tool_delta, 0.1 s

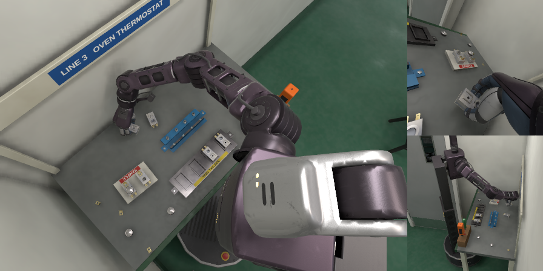R -218 922 337, 0 100 0, -34 0 -94, 25, tips 13 20 104, 20 57 105, 6 57 105, -9 35 47, -18 35 43. Base. Camera 1824, 6 95 32, 100 -6 0

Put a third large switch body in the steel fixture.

R499499501500500500486t502522493i499489497m499489496r500500500l500500500 B500500500
